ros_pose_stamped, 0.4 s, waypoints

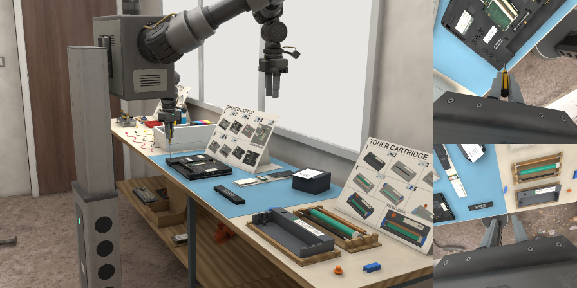R 449 -290 1242, 0 0 -100, -1 -100 0, 30. L 363 427 957, 0 0 -100, -89 -45 0, 14. Base. Camera -498 -1609 1457, 47 85 -24, 88 -48 0
right_pose: {position: {x: 0.4490, y: -0.2903, z: 1.2420}, orientation: {x: 1.000, y: -0.003, z: 0.001, w: 0.001}}
right_gripper: {position: 0.0299}
left_pose: {position: {x: 0.3628, y: 0.4268, z: 0.9567}, orientation: {x: 0.851, y: -0.525, z: 0.000, w: 0.000}}
left_gripper: {position: 0.0136}
base: {forward: 0.0000, left: 0.0000, turn_left: 0.000}

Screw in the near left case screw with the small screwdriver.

right_pose: {position: {x: 0.4495, y: -0.2912, z: 1.2414}, orientation: {x: 1.000, y: -0.003, z: 0.001, w: 0.000}}
left_pose: {position: {x: 0.3618, y: 0.4248, z: 0.9562}, orientation: {x: 0.998, y: -0.069, z: 0.000, w: 0.000}}
left_gripper: {position: 0.0000}
base: {forward: 0.0000, left: 0.0000, turn_left: -0.001}
